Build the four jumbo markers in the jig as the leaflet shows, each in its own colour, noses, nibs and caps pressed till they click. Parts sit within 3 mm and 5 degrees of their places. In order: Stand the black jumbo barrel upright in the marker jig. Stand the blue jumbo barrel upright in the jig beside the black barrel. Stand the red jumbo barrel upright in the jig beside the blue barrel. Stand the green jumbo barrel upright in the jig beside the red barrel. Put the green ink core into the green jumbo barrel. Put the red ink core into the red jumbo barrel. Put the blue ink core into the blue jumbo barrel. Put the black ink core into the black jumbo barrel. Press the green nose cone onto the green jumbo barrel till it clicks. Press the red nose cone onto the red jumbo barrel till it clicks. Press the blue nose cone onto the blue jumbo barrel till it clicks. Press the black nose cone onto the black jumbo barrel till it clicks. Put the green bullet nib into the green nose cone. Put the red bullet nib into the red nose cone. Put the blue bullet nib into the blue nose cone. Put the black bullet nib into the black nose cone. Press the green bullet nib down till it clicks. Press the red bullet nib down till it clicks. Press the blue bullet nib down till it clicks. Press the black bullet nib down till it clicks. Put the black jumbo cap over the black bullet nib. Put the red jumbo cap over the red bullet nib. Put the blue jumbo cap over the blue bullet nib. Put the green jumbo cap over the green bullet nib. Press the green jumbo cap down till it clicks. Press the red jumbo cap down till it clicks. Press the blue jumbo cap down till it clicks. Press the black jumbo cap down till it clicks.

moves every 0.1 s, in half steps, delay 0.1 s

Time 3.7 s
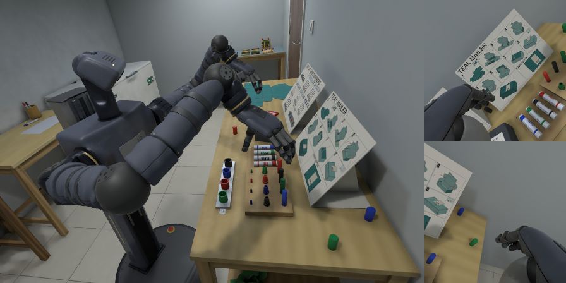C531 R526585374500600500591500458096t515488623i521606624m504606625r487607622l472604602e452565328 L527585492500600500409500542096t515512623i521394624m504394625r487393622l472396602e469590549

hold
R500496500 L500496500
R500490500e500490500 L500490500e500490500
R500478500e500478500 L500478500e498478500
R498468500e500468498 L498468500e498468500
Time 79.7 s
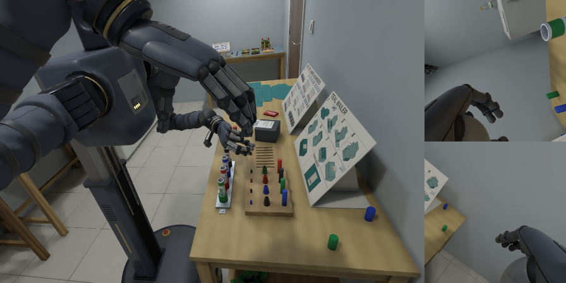C531 R494533321500600500599500488096t515488623i521606624m504606625r487607622l472604602e417533287 L520608412588533465530519594027t515475625i524432626m507432626r490460566l479461559e434616506

L536508463504510543500e602480485
L533504468506508547500e604472484
L530502473510506549500e602464485
L529498480512502550500e598456483
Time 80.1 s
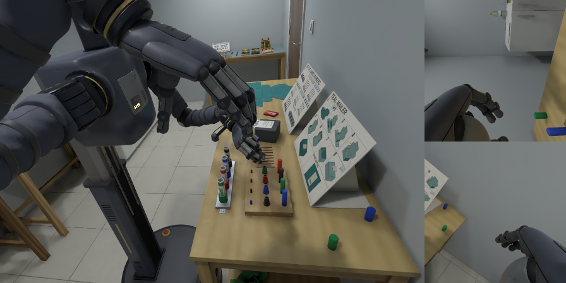C531 R494533321500600500599500488096t515488623i521606624m504606625r487607622l472604602e417533287 L527611404572557461529526592027t515475625i524432626m507432626r490460566l479461559e457612503

L527494488516498550500e594448483
L525490495519494549500e588444484
L524484502520492547500e578440486
L523478508520488543500e569438485
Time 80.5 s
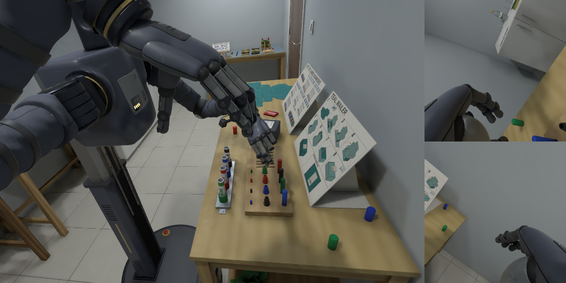C531 R494533321500600500599500488096t515488623i521606624m504606625r487607622l472604602e417533287 L533611401541586470517525595027t515475625i524432626m507432626r490460566l479461559e478601499

L520474513521486537500e561440488
L518472517521486532500e553444490
L518470517519486528500e544446490
L515470515515486522500e534452491
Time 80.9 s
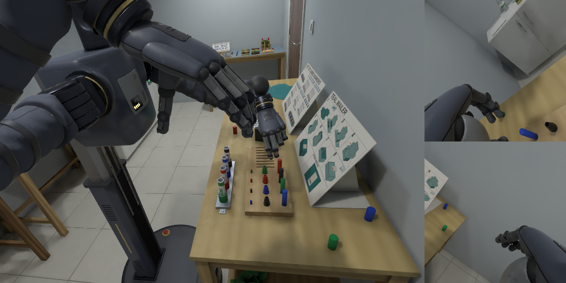C531 R494533321500600500599500488096t515488623i521606624m504606625r487607622l472604602e417533287 L537606404516598487502513599027t515475625i524432626m507432626r490460566l479461559e492588496

L511474513514486517500e526460494
L508478511511490513500e521468495
L507486508507494508500e513480498
L504492505504496505500e507488499
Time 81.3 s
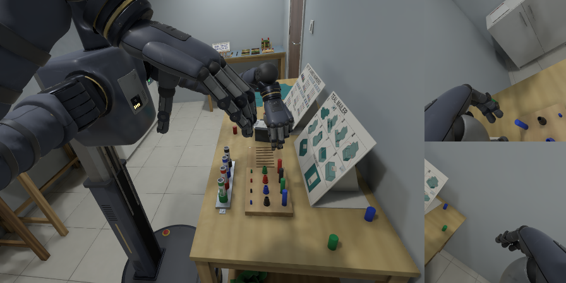C531 R494533321500600500599500488096t515488623i521606624m504606625r487607622l472604602e416533287 L539601407502600499491502600027t515475625i524432626m507432626r490460566l479461559e498579495

hold
hold
L500510500498500499500
L503522499
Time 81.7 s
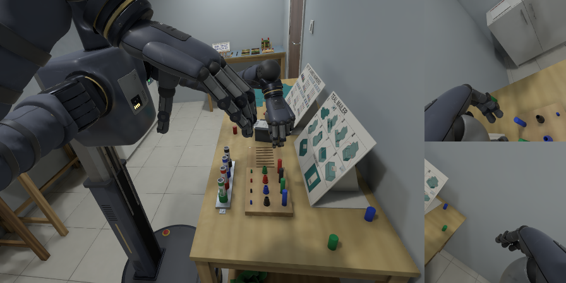C531 R494533321500600500599500488096t515488623i521606624m504606625r487607622l472604602e417533287 L539600408500600500489500599027t515475625i524432626m507432626r490460566l479461559e499577495

L509538500
L514554499
L521572495
L523582495
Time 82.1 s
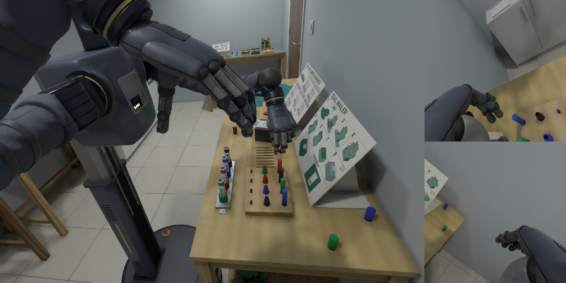C531 R494533321500600500599500488096t515488623i521606624m504606625r487607622l472604602e417533287 L541608408500600500489500599027t515475625i524432626m507432626r490460566l479461559e497580494

L521580495
L515572497
L509558500
L504546500
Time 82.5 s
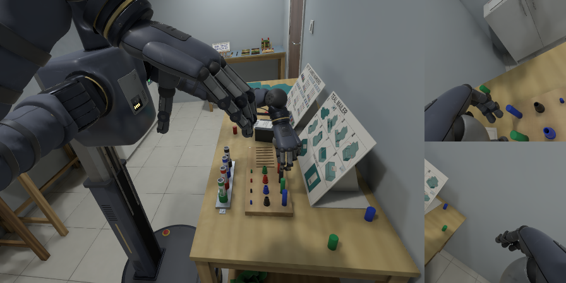C531 R494533321500600500599500488096t515488623i521606624m504606625r487607622l472604602e417533287 L545623407500600500489500599027t515475625i524432626m507432626r490460566l479461559e495585490

L503530499
L500518500
L500508500
hold
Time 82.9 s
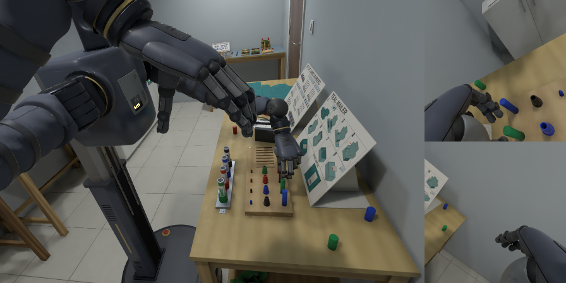C531 R494533321500600500599500488096t515488623i521606624m504606625r487607622l472604602e417533287 L546633407500600500489500599027t515475625i524432626m507432626r490460566l479461559e493588489

hold
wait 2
L499506502
L500514500
L500526500
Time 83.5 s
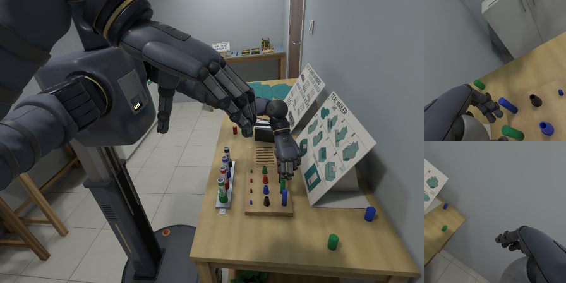C531 R494533321500600500599500488096t515488623i521606624m504606625r487607622l472604602e417533287 L546634407500600500489500599027t515475625i524432626m507432626r490460566l479461559e493588489

L500532500t500495500i500506500m500505500
L500526500t500494500i500507500
L500516500t500494500i500507500m500506500
L498508499t500495500i500507500m500506500
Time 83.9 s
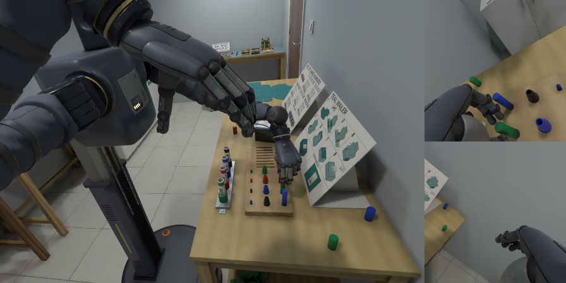C531 R494533321500600500599500488096t515488623i521606624m504606625r487607622l472604602e417533287 L547639407500600500489500599020t515471625i524436626m507436626r490460566l479461559e492590488

Lt500495500i500507500m500506500
Lt500495500i500507500m500506500
Lt500498499i499504499m499502499
Lt501493498i499504498m499503498r500500499
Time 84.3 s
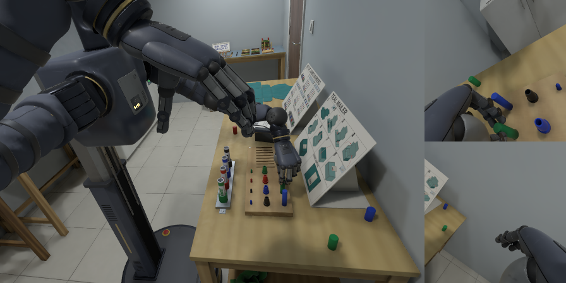C531 R494533321500600500599500488096t515488623i521606624m504606625r487607622l472604602e417533287 L546640407500600500489500599010t515468625i525444627m507441626r490460566l479461559e492590487

Lt501488496i498505497m499504497r500500497l500500497
L501498503t501486496m500505498l501500497
L499488502i499506498m500505498r500500497
L500476500i499507498r500500497l501499498
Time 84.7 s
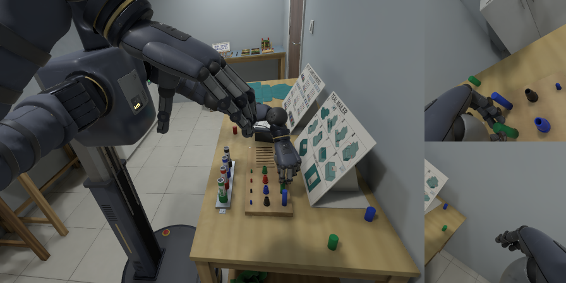C531 R494533321500600500599500488096t515488623i521606624m504606625r487607622l472604602e417533287 L546640407500600500489500599009t515467624i524444626m506442625r490460564l479461557e492590488

L498456499l500500498
L493440501r500500497l500500498
L471432503m500506498r500500497l500500498
L446430503
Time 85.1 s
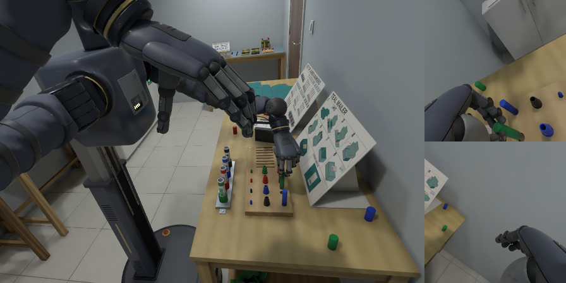C531 R494533321500600500599500488096t515488623i521606624m504606625r487607622l472604602e417533287 L545630407501600500489500599008t515466625i525444626m506442625r490460560l479460555e493588490

L426436503498500499500r500499497l500499498
L415446502
L408458502e487504536
L403466502500502500500r500499499l500499499
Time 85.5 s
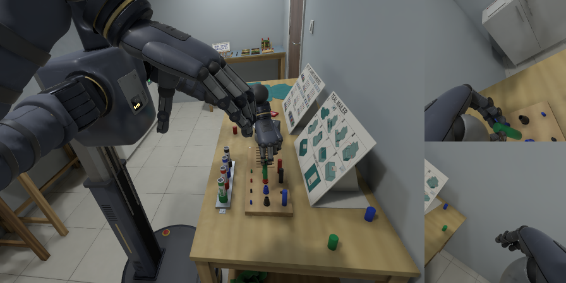C531 R494533321500600500599500488096t515488623i521606624m504606625r487607622l472604602e417533287 L528616407502600499489501599008t515466625i525444626m507442626r490459557l479459552e491588498

L402472501
L402478501500500500500
L406484501498500499500t502487496r499499499l500499499
L415490502
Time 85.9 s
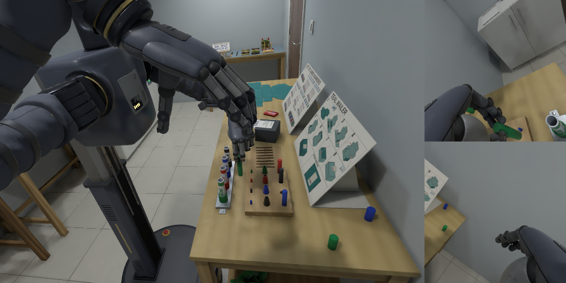C531 R494533321500600500599500488096t515488623i521606624m504606625r487607622l472604602e417533287 L506610407503600498489502599008t515466625i525444626m507442626r490459557l478458552e488590504

L431498501
L445504500
L466508500
L482510499
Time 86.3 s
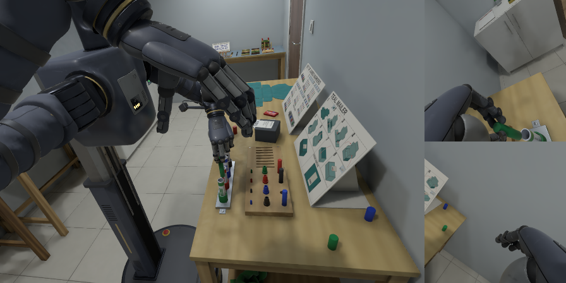C531 R494533321500600500599500488096t515488623i521606624m504606625r487607622l472604602e417533287 L493610407503600498489503599008t515466624i525444626m507442626r490458556l478458551e484594505

L493506501
L499502502
hold
hold
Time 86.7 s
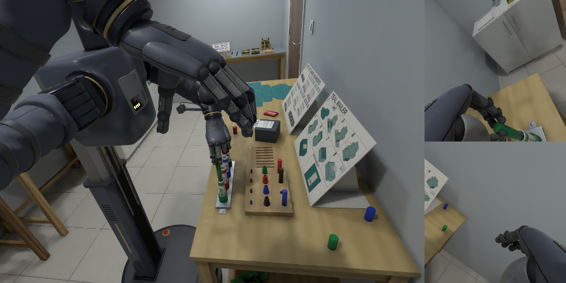C531 R494533321500600500599500488096t515488623i521606624m504606625r487607622l472604602e417533287 L491611407503600498489502599008t515466624i525444626m507442626r490458556l478458551e483595505

hold
L501502498
hold
L499506497499500502500
L501510498
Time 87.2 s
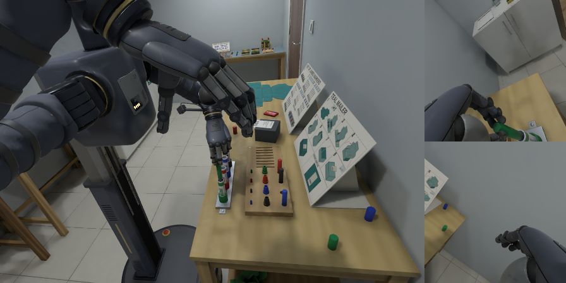C531 R494533321500600500599500488096t515488623i521606624m504606625r487607622l472604602e417533287 L491612407502600498489502599008t515466624i525444626m507442626r490458556l478458551e483595505

L500514500
L499518502
L499526502
L500532500
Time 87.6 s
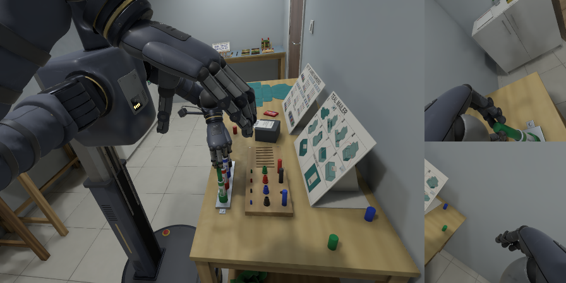C531 R494533321500600500599500488096t515488623i521606624m504606625r487607622l472604602e417533287 L491616407502600498489503599008t515466624i525444626m507442626r490458556l478458551e481596506

L500540500
L500546500
L500546500
L500542500t501491497i498505498m500505497r500499500
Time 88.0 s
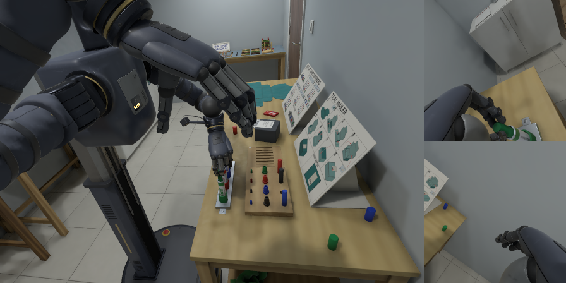C531 R494533321500600500599500488096t515488623i521606624m504606625r487607622l472604602e417533287 L491625407502600498489503599008t515466624i525444626m507442626r490458556l478458551e478598507

L500528500t500497499i499502499m500502499
L500516500t500501500i500499500m500499500r500501500
L500508500t500502500i500498500m500497500r500501500
Lt500503500i500496500m500496500
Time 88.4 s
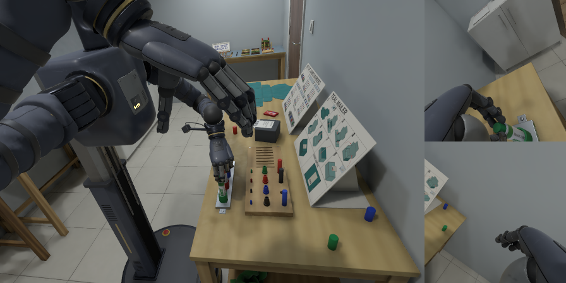C531 R494533321500600500599500488096t515488623i521606624m504606625r487607622l472604602e417533287 L491630407502600498489503599011t515468625i524443626m507441626r490458556l478458551e475600508

Lt500504500i500496500m500496500
Li500493500m500496500r500501502l500502503
Lt500501500i500495500m500498500r500501506l501503505
L499492502t500499500i499497500r500501505l500501503
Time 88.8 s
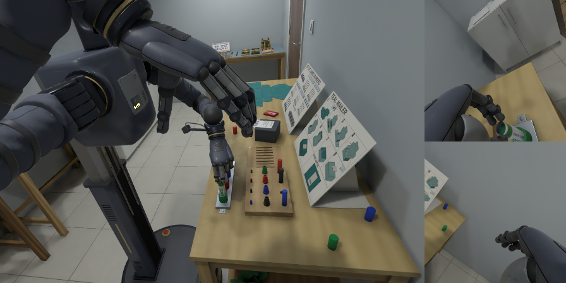C531 R494533321500600500599500488096t515488623i521606624m504606625r487607622l472604602e417533287 L491631407502600498489503599020t515472625i524437626m507436626r490459557l478459552e475600508

L499482502l501501505
L509474505r500500505
L524470511l501501504
L548474521502500501500t500504500i500497500m500496500
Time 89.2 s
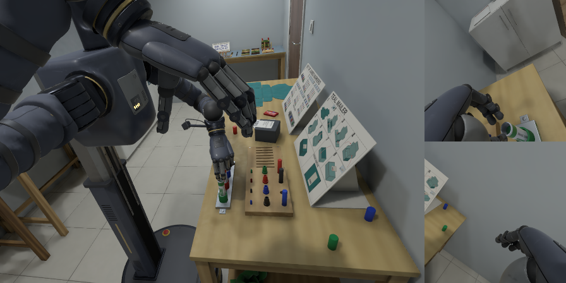C531 R494533321500600500599500488096t515488623i521606624m504606625r487607622l472604602e417533287 L492626407502600497489503599020t515471625i524436626m507436626r490460563l479461558e476599508

L571482532
L587490541r500500501l500500501
L594496544
L594502544502500501500
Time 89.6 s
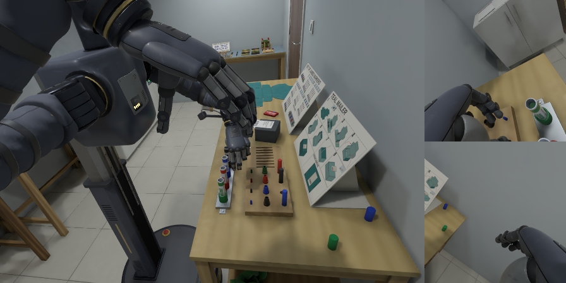C531 R494533321500600500599500488096t515488623i521606624m504606625r487607622l472604602e416533287 L508623415501600498489502599027t514474625i524433626m507432626r490460566l479461559e481593512

L594506544
L594510544
L594514544
L591516542
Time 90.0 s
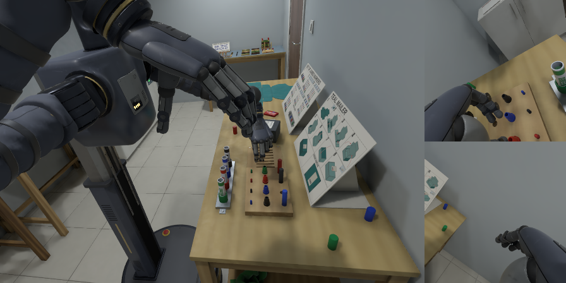C531 R494533321500600500599500488096t515488623i521606624m504606625r487607622l472604602e416533287 L529625425501600499489501599027t514474625i524433626m507432626r490460566l478461560e485587515

L584518539502500501500
L571524532
L557524524
L538522518
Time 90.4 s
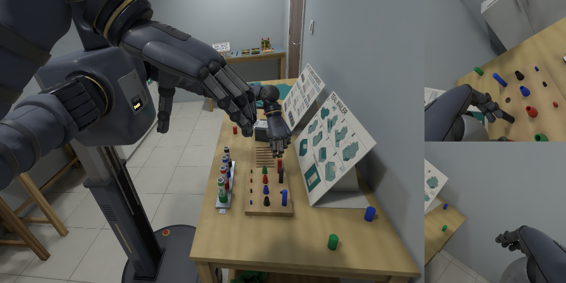C531 R494533321500600500599500488096t515488623i521606624m504606625r487607622l472604602e416533287 L547630434499600500489500599027t514474625i524433626m507432626r490460566l478461560e489585511

L518520510
L507514504
hold
hold
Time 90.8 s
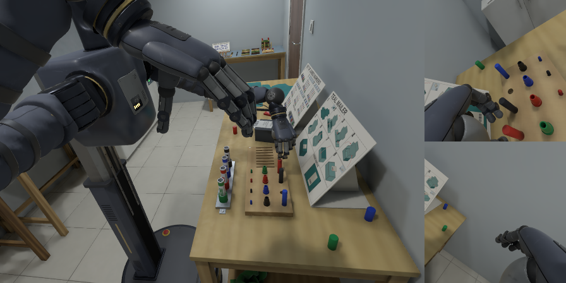C531 R494533321500600500599500488096t515488623i521606624m504606625r487607622l472604602e417533287 L551633436500600500489500599027t514474625i524433626m507432626r490460566l478461560e490585509

hold
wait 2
L499508502
L498516499
L498524499
